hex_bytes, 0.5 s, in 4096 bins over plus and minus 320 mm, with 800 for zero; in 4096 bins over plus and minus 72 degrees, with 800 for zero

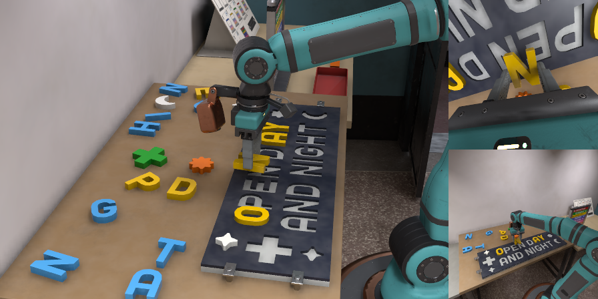R 58 651 1189, 0 100 0, -32 -1 -95, 51. Base. Camera 718, 0 47 88, 100 0 0

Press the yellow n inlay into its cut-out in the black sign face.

8467A882E8027FB79E9FA800800800
